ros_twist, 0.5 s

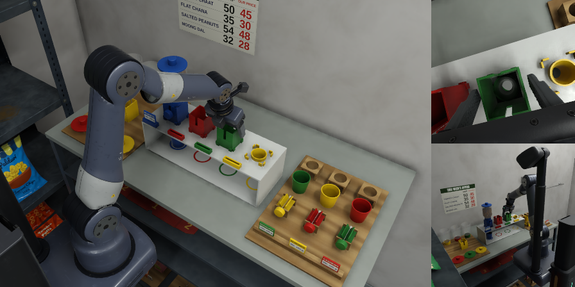R 555 -74 194, 37 0 -93, 1 -100 0, 78. Base. Camera -264 -594 1053, 59 42 -69, 58 -81 1

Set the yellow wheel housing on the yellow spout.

twist: {linear: {x: -0.030, y: 0.059, z: 0.083}, angular: {x: 0.00, y: 0.00, z: 0.00}}
gripper: {position: 0.078}
cmd_vel: {linear: {x: 0.000, y: 0.000}, angular: {z: 0.000}}
